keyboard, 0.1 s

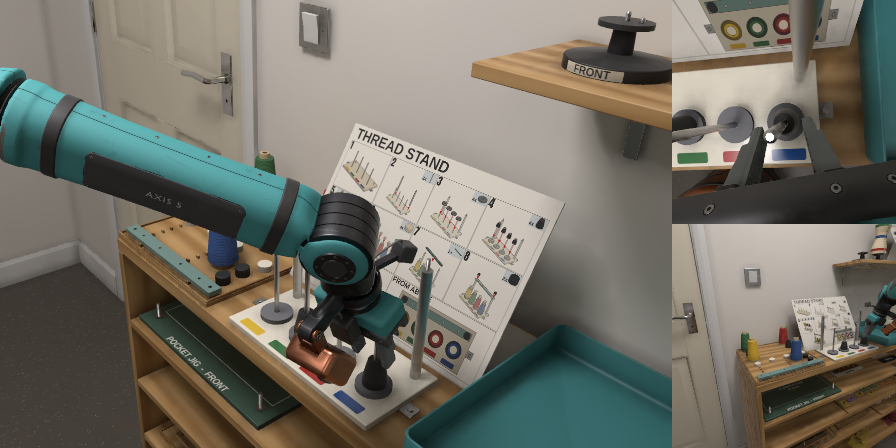R 73 566 732, 24 92 30, 78 0 -63, 40. Camera 648, 2 46 89, 100 -4 0

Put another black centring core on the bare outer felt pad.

> a6 r21 s5 q4
